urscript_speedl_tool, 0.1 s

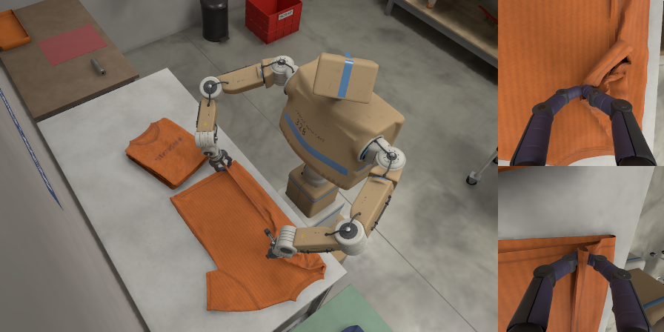R -65 1527 1071, 28 94 20, 75 -35 56, 0, tips 0 -5 148, 0 7 144. L 144 1486 642, -5 94 35, 79 -18 59, 0, tips 0 8 147, 0 -6 145. Base. Camera 1558, 2 82 58, 100 -3 0

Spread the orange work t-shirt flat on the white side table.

speedl(in_tool([0.003, 0.000, 0.001, 0.00, 0.00, 0.00]), a=5) # right
rq_move(254) # right
set_thumb([0.000, 0.000, 0.000]) # right
set_index([0.000, 0.000, 0.000]) # right
speedl(in_tool([-0.016, -0.069, 0.059, -0.18, -0.06, -0.06]), a=5) # left
rq_move(255) # left
set_thumb([0.000, 0.000, 0.000]) # left
set_index([0.000, 0.000, 0.000]) # left
set_base([0.000, 0.000, 0.00])
